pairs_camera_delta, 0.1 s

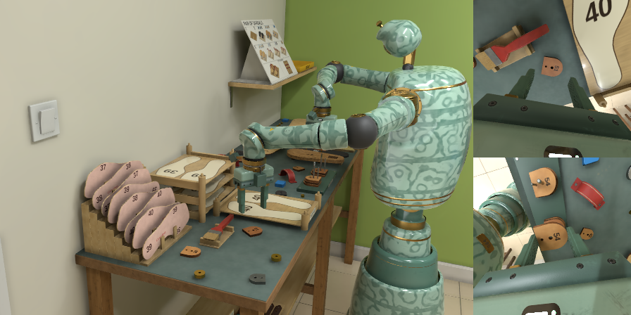R 323 -47 1857, -1 96 29, -93 -12 35, 55. L 48 145 1422, -2 95 30, 87 -13 48, 65. Base. Camera 645, 2 -95 -30

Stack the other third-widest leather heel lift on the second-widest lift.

R: position x=+2 y=+1 z=+6 rotation rx=-0.2 ry=-0.3 rz=+0.8 grip=-10 | L: position x=+0 y=+0 z=+0 | base forward=+0 left=+0 turn_left=+0.0
